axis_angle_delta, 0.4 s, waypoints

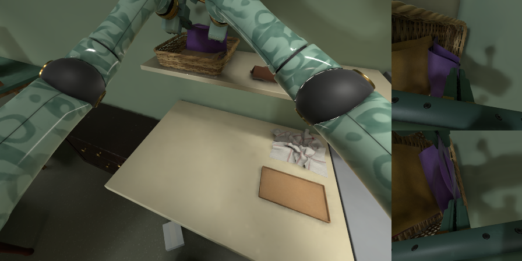R 753 -5 1272, 88 4 -47, 47 -17 86, 3. L 787 102 1274, 81 -31 -50, 47 -17 87, 3. Base. Head 6 46. Camera 137 8 1405, 69 7 -72, 10 -99 0

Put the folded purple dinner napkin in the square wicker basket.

right position: -0.4 0.2 -0.4; rotation: 0.25 0.97 0.01 3.8; gripper: 0.0
left position: -0.4 0.2 -0.4; rotation: 0.43 0.90 0.04 3.9; gripper: 0.0
base: 0.0 0.0 0.1
